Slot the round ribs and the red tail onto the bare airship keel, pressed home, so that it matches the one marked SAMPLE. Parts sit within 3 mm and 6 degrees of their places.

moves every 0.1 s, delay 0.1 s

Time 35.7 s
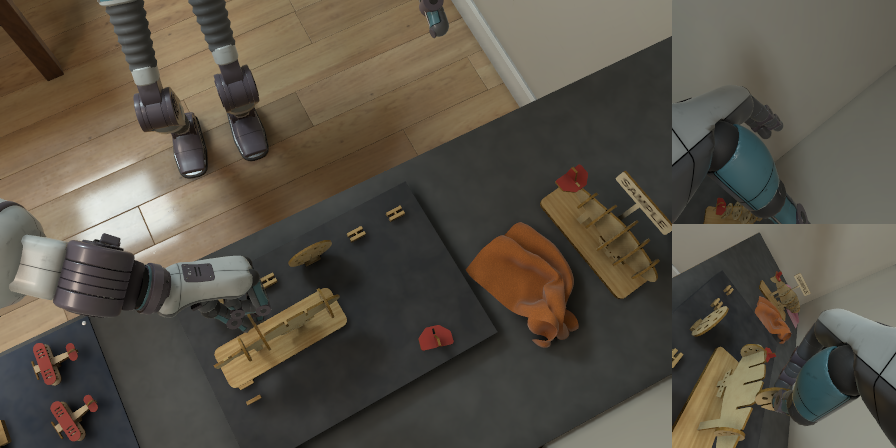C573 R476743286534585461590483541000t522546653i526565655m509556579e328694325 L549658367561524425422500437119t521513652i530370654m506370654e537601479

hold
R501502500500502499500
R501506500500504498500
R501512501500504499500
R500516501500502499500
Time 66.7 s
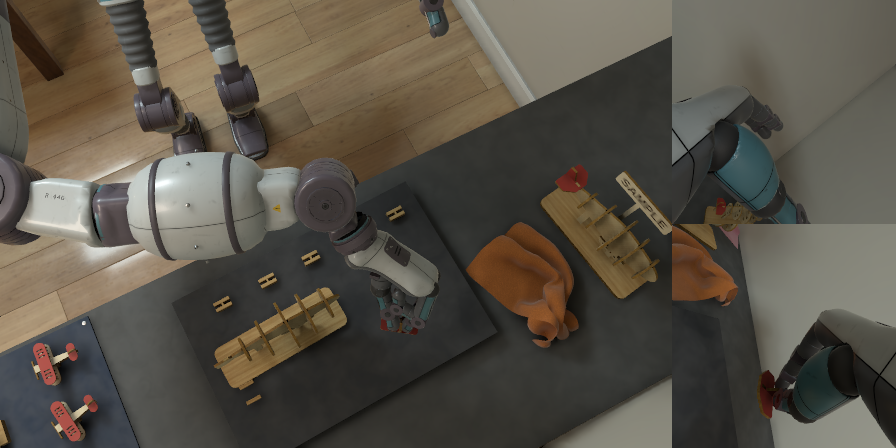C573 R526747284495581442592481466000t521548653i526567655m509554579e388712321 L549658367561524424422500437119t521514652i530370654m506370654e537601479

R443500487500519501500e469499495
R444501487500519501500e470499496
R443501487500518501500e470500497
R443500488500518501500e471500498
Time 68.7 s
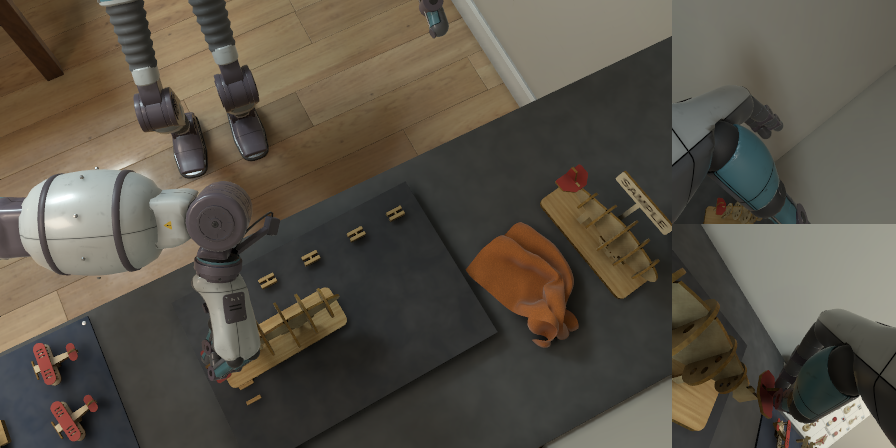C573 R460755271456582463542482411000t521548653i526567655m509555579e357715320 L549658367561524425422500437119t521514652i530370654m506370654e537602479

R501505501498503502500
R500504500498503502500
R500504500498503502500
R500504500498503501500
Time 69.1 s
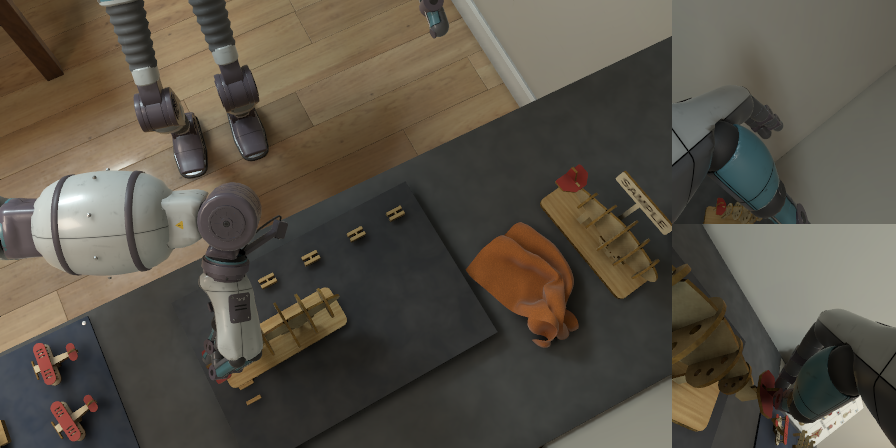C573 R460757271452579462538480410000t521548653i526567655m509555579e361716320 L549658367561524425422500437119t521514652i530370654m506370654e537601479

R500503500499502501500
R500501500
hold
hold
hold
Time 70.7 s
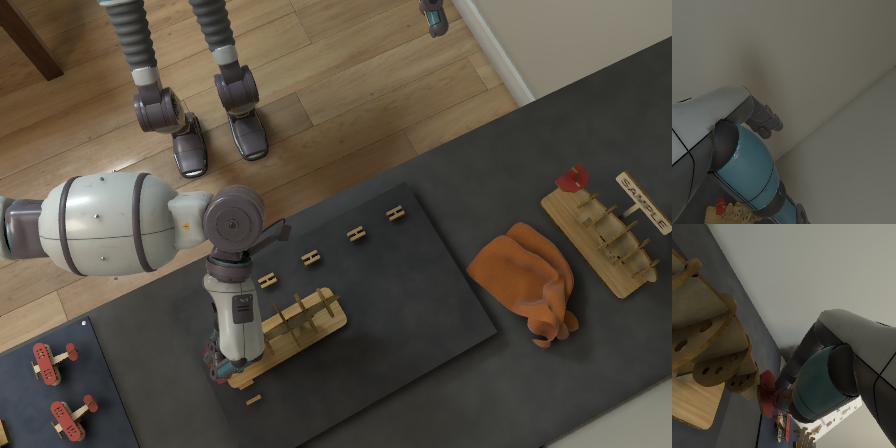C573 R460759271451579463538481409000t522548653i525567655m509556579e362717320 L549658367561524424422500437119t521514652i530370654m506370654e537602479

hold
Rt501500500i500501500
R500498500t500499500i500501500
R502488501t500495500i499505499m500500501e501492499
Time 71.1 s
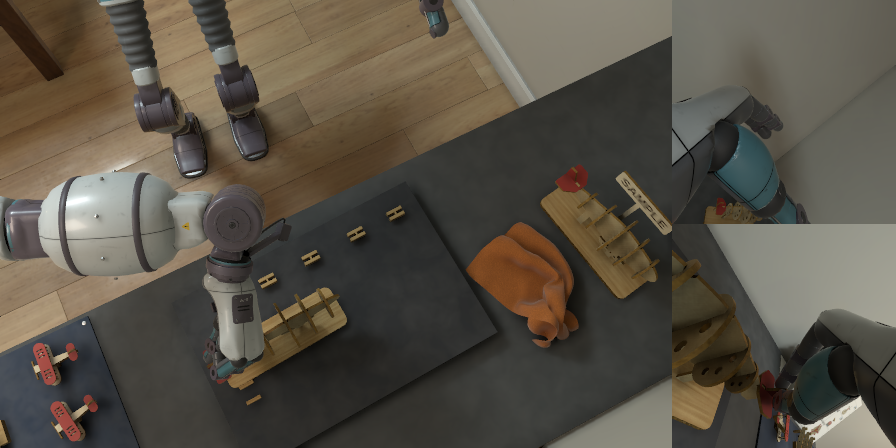C573 R460759271451579463538481409000t521546653i525569656m509556579e362717320 L549658367561524425422500437119t521514652i530370654m506370654e537602479

R507478504502499498500t500494500i499507499m500499506e503487498
R520475511505498495500t500496500i499505500m500498509e512489498
R533481519508498493500t500499500m500499508e521497499
R543489525509498491500m500501505e529504501
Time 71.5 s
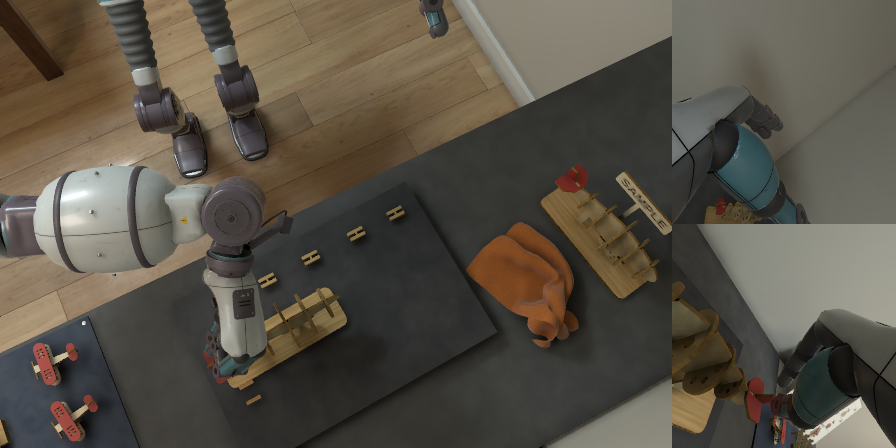C573 R464752273454581465538482409003t521541653i524575655m509555585e363713319 L549658366561524425422500437119t521514652i530370654m506370654e537602479

R548496527510497490500m500500503e531507502
R549499527511497489500m500500504e529509503
R547499526511497489500
R545501526511497489500
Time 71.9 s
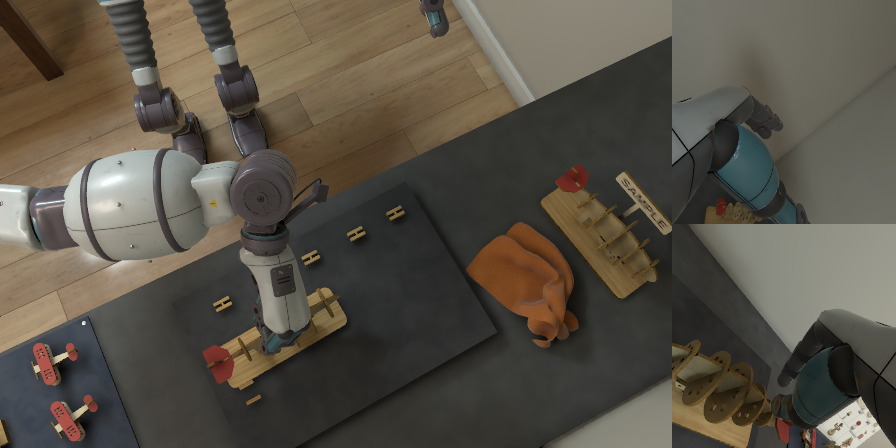C573 R483750284467591475540490409003t521541653i524575655m509554591e376715320 L549658367561524425422500437119t521514652i530370654m506370654e537602479

R541504524510497490500
R532506519508498492500e519511505
R522507512505499495500
R511505506502499497500
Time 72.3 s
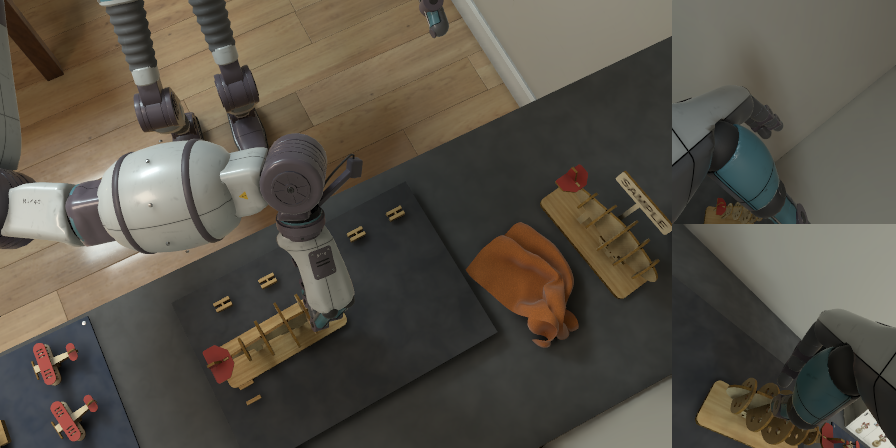C573 R501752295481597488542498409003t521541653i524575655m509555592e388721322 L549658367561524425422500437119t521514652i530370654m506370654e537601479

hold
R499500500500500499500
hold
R500501500
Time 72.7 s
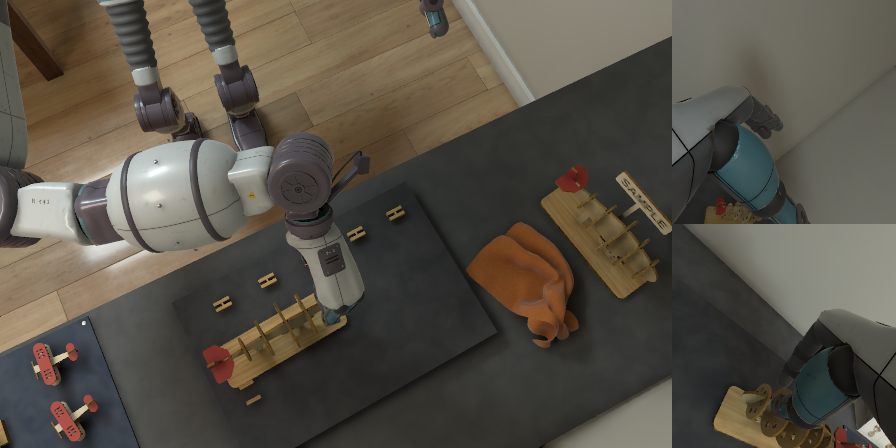C573 R503752296483598489543498410003t521541653i524575655m509555592e388722323 L549658367561524425422500437119t521514652i530370654m506370654e537602479

R500506500
R500511500
R500515500500500499500
R500516499
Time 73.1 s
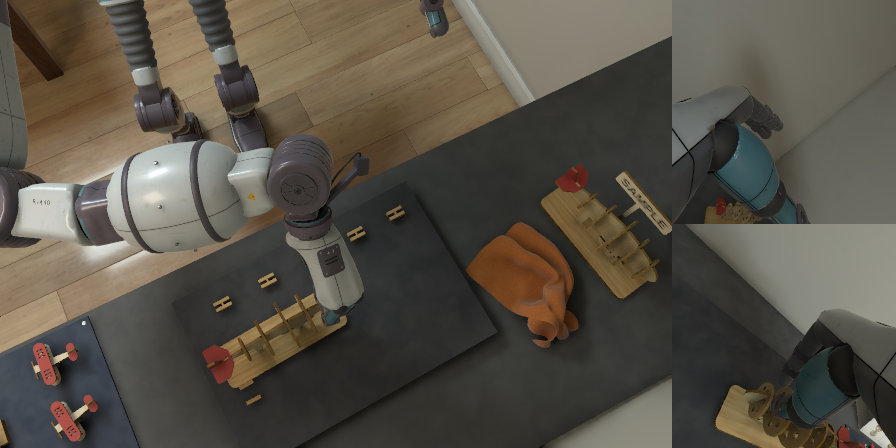C573 R503755296483598489543498410003t521541653i524575655m509555592e387724323 L549658367561524425422500437119t521514652i530370654m506370654e537602479

R500516500
R500514500
R500514500
R499509499
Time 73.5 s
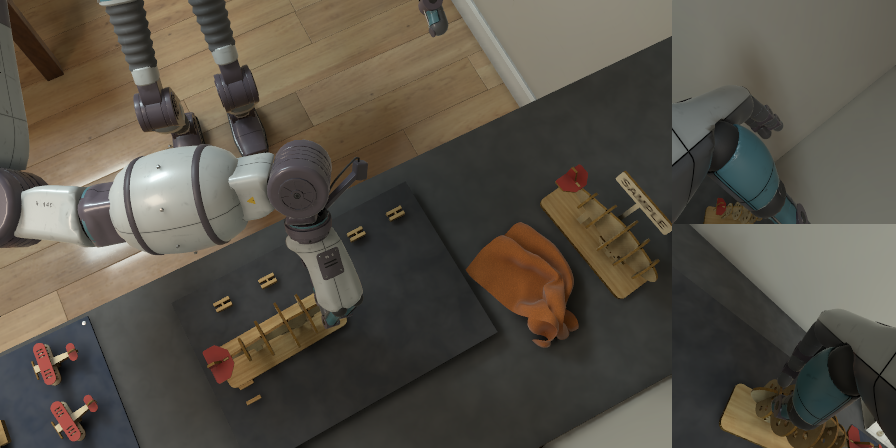C573 R503759296484598489542497410004t520541653i524576655m509555592e387726323 L548658367561524424422500437119t521514652i530370654m506370654e537601479

R499493499t502500501e501492498
R497477497t503500501e500483496
R485478490i500498499e488486495
R473490485t500501500i500499500e476497496
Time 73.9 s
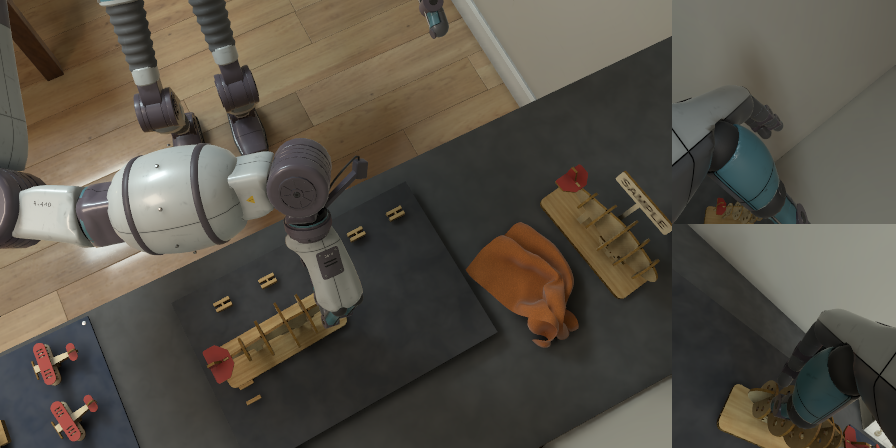C573 R503755295483598489542497410003t522541654i524575655m509555592e387724323 L549658366561524425422500437119t521514652i530370654m506370654e537602479

R476506488t499500500e478505498
R490513494i500501500e490506500
R500517499
R502516501
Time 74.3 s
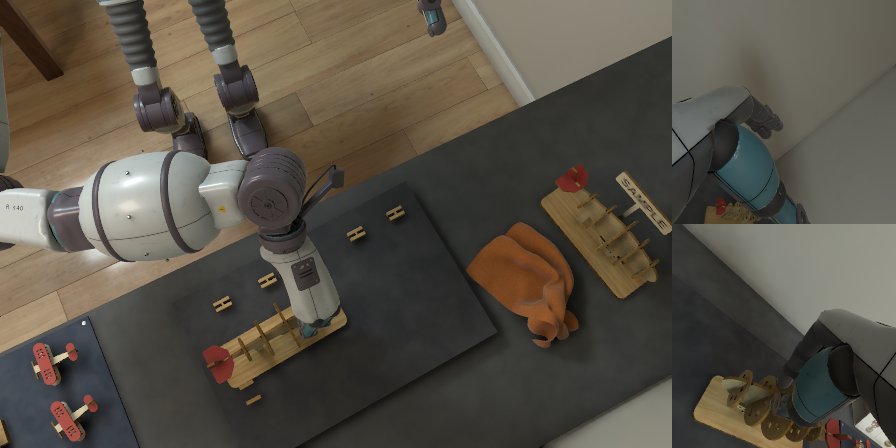C573 R495755291484598489542497409003t522541654i524575655m509555592e379724322 L548658367561524424422500437119t521514652i530370654m506370654e537601479

R501516501i500499500
R500511499t503502499
R500497498t505503499i501495499
R497483497t505504499i501494499
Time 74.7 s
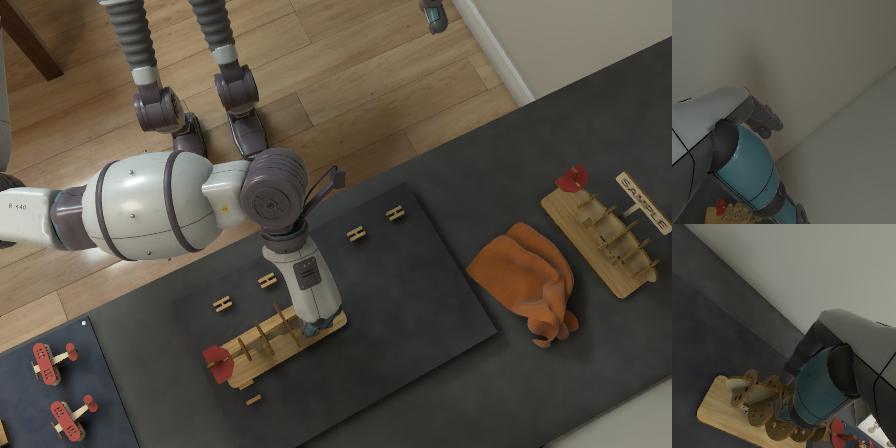C573 R495756292484598489542496410008t518539654i523579656m509555592e379725322 L548658367561524424422500437119t521514652i530370654m506370654e537601479

R486482490t504504499i501494499e488489496
R474492485t500502499e476492496
R476506488t499499500i500501500e478502499
R489512495
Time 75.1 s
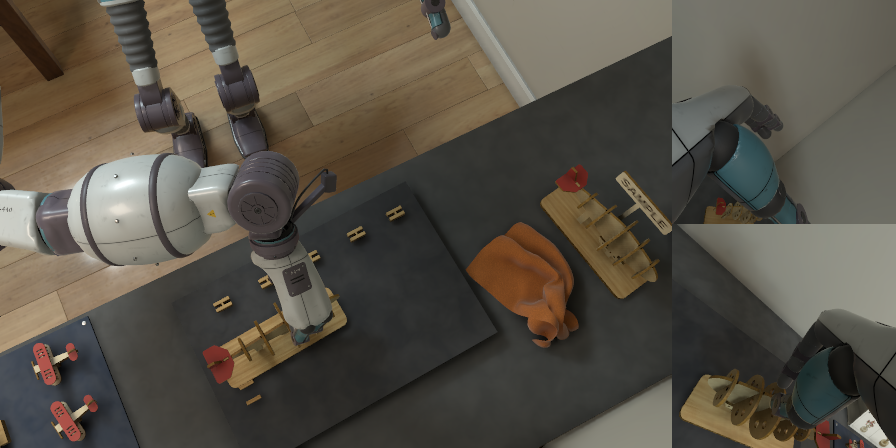C573 R490752288483598489542497409000t523543652i524572655m509555592e374722321 L549658367561524424422500437119t521514652i530370654m506370654e537602479

R499517499t499498501
R502517500
R501517500t500501500i500498500
R500514499t502501500m500500498
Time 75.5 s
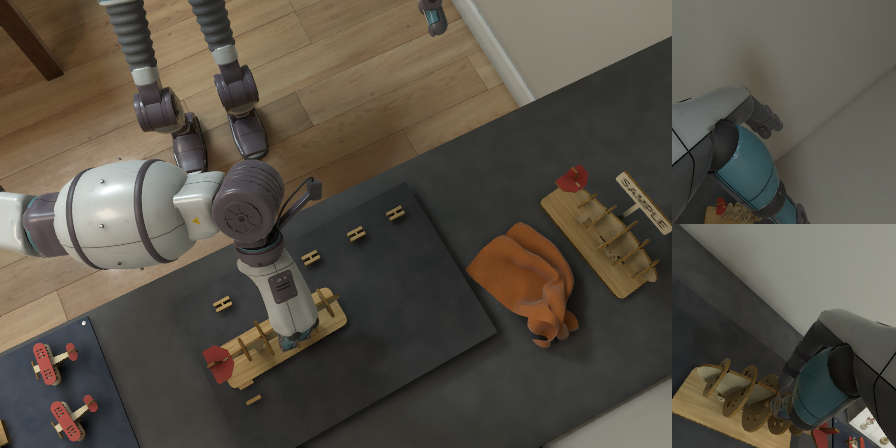C573 R488754287484598489542496410004t519541653i524576655m509555592e372724321 L549658367561524424422500437119t521514652i530370654m506370654e537601479

R500502499501500501500m500500497
R500490499m500500497
R500488499t502502500m500500498
R500490500t500500501i500501500m500500503
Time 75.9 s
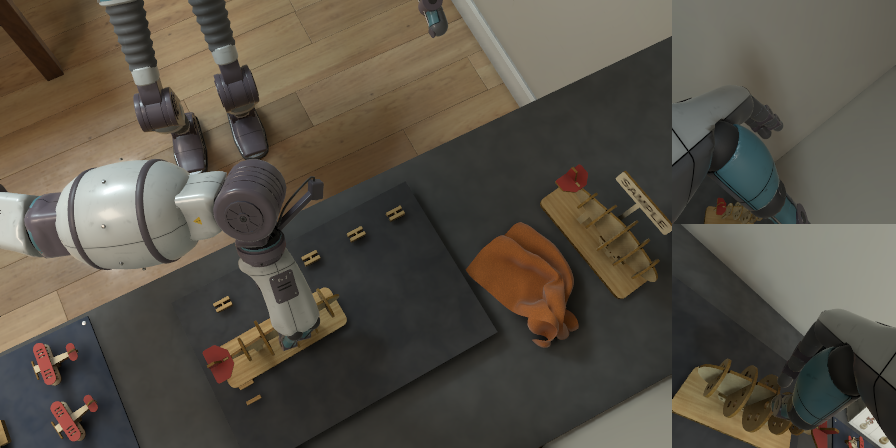C573 R488753287483598489542498409002t521542653i524574655m509555590e372724321 L549658366561524425422500437119t521514652i530370654m506370654e537602479

hold
Rt500499500
R497501498
R483507489e482500499
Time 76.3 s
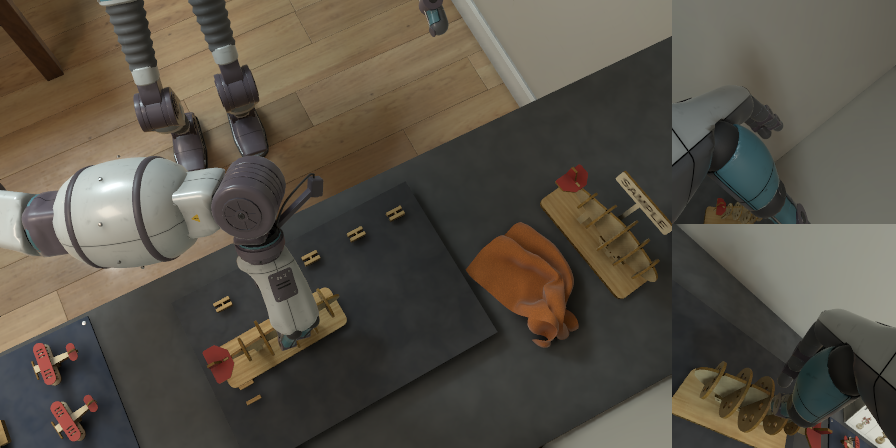C573 R487751287483598489542497409003t521542654i524575655m509555592e372723321 L549658367561524424422500437119t521514652i530370654m506370654e537601479

R469512482e469503500
R473515485e473506501
R488515494
R499517500
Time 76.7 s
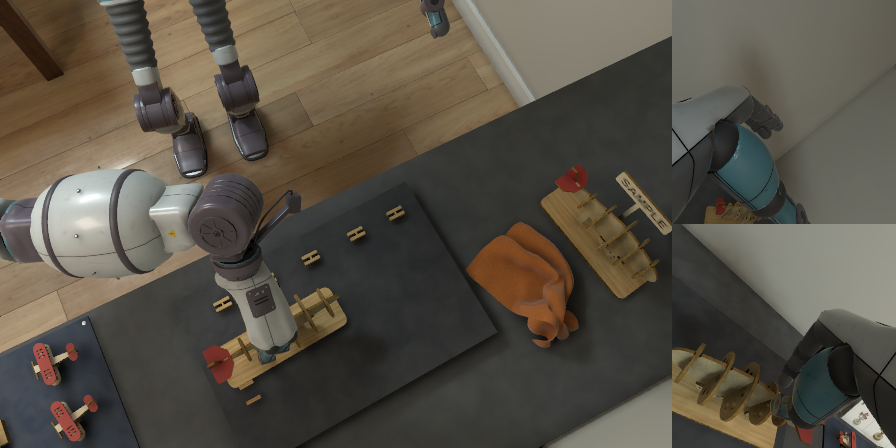C573 R478755281484598489542497410003t521542653i524575655m509555593e363725321 L548658366561524424422500437119t521514652i530370654m506370654e537602479

R501516500
R500515500
R500511499
R499498499t503502500i500496499
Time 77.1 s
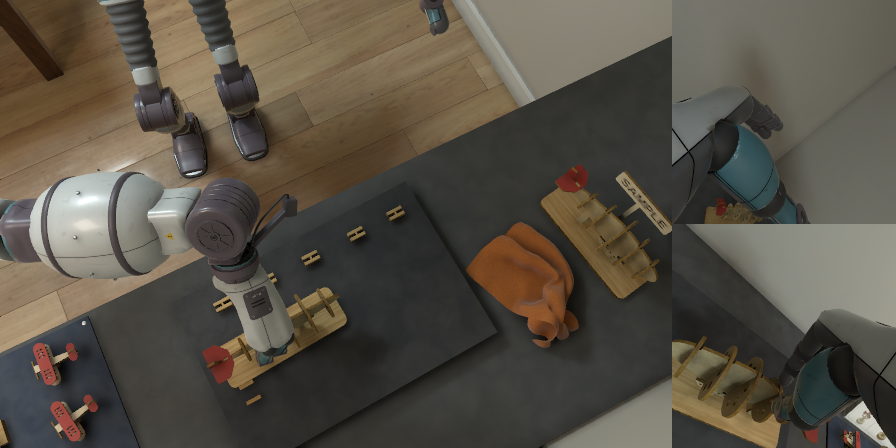C573 R479757282484598489542497409006t519540653i523578656m509555593e363726322 L549658367561524424422500437119t521514652i530370654m506370654e537602479

R497488497t504502500i501496499
R485493490i501496499e487493499
R474505485t501500500i500499500e476499501
R476515488t499500500i500501500
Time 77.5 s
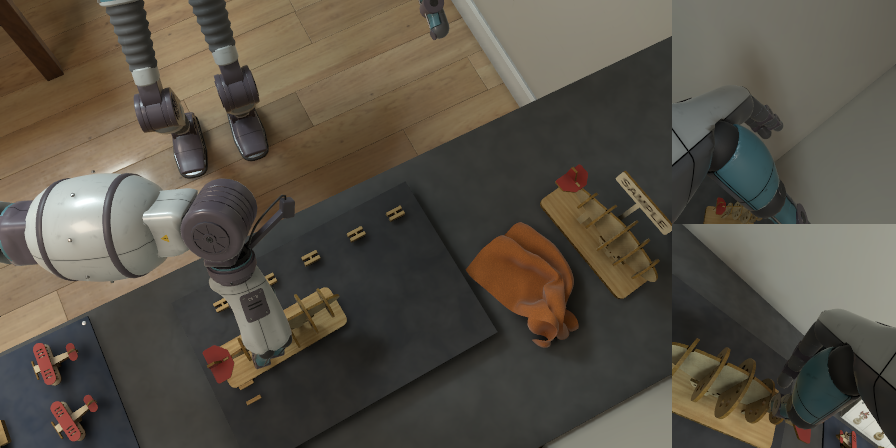C573 R477755280483598489543497410002t522542653i524574655m509555593e361724321 L549658366561524425422500437119t521514652i530370654m506370654e537602479

R490516495500500500500
R500514499
R502513500
R501511501
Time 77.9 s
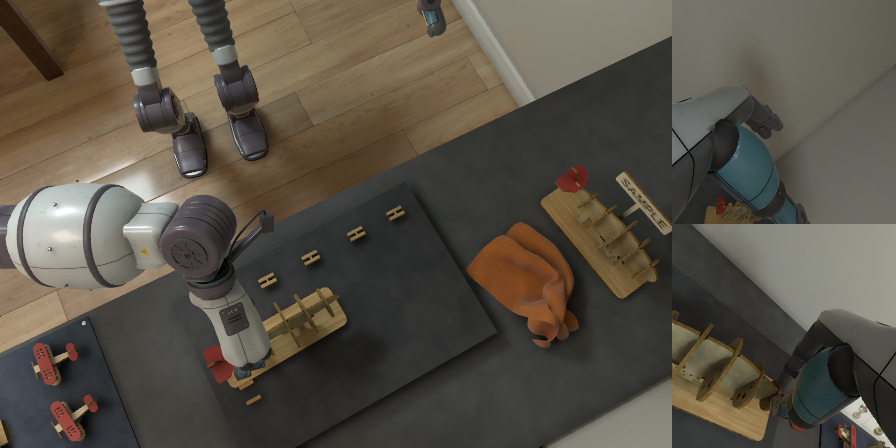C573 R470760277483598489542497409003t521541653i524575655m509555593e355727322 L548658367561524424422500437119t521514652i530370654m506370654e537602479

R500508500t502502500i500499500m500500499
R500496499m500500498
R498486498m500499497
R487489491m500499497e487492500
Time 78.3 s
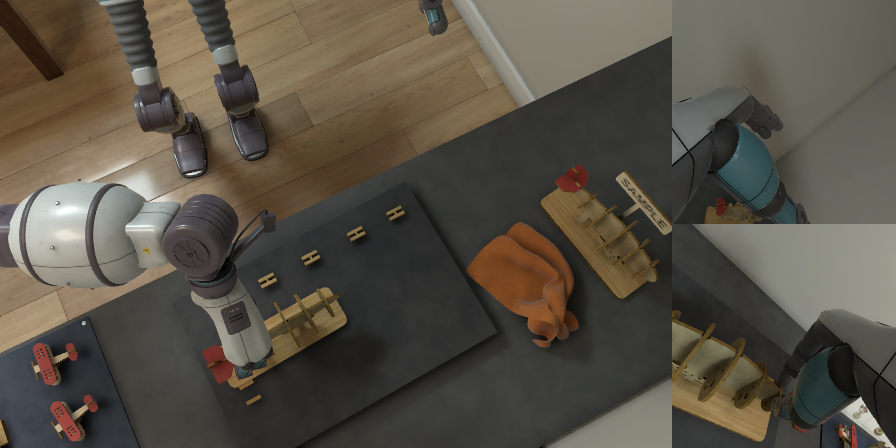C573 R471760277483598489542497409003t520542653i524575655m509555592e356727322 L548658367561524424422500437119t521514652i530370654m506370654e537602479

R476499486t500499500m500500502e478495502
R478510488i500501500
R490514495
R499516499
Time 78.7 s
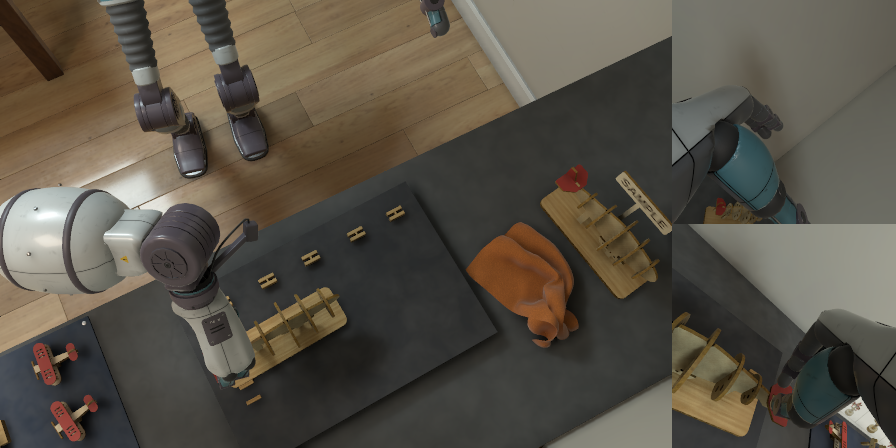C573 R464759273483598489542497409002t521542653i524574655m509554592e349725323 L549658367561524424422500437119t521514652i530370654m506370654e537601479

R502517500
R501519500t501502500i500499500m500500499
R500515499m500500498
R500498499m500500497
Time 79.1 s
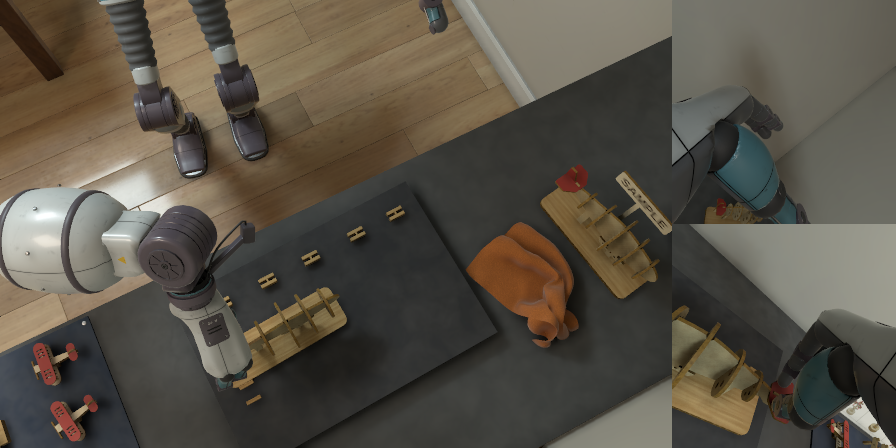C573 R464760273484598488542496409002t519542653i524574654m509555592e349727323 L549657368561523424422500437119t521514652i530370654m506370654e537601479

R500481498i500499500m500500497e502486496
R501478498e502485496
R500486501t500498501i500501501m500500503e501492498
Rm500500503
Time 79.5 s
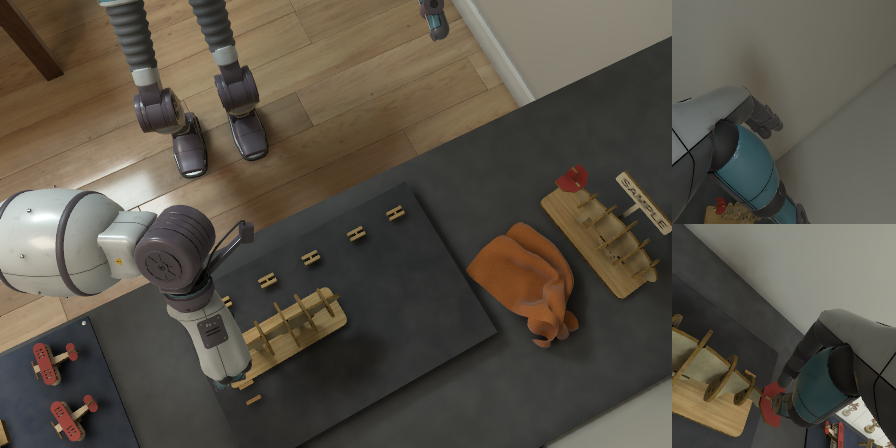C573 R464755272483598489542497409000t521544653i524574654m509555589e349723322 L549658366561524425422500437119t521514652i530370654m506370654e537602479

Rt500498500
Rm500500501
hold
R500501499
